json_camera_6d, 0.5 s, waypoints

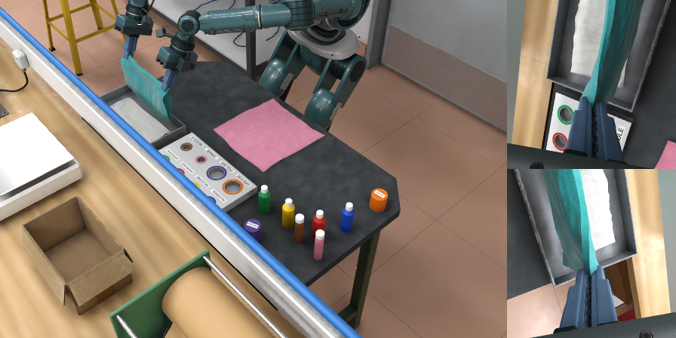R -396 -362 1829, -27 88 38, -68 10 -73, 3. L -257 -244 1713, -39 79 47, 69 -9 72, 3. Base. Camera 1212, -1 -71 -71
{"right": {"position": [-0.396, -0.362, 1.829], "rotation": [0.681, 0.456, -0.573, -0.680, 0.105, -0.726], "gripper": 0.003}, "left": {"position": [-0.257, -0.244, 1.713], "rotation": [-0.615, -0.605, 0.506, 0.686, -0.094, 0.722], "gripper": 0.003}, "base": [0.000, 0.000, 0.000]}

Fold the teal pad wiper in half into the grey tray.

{"right": {"position": [-0.455, -0.328, 1.804], "rotation": [0.690, 0.456, -0.562, -0.616, -0.036, -0.787], "gripper": 0.005}, "left": {"position": [-0.315, -0.212, 1.688], "rotation": [-0.604, -0.610, 0.513, 0.618, 0.048, 0.785], "gripper": 0.005}, "base": [0.000, 0.000, 0.000]}
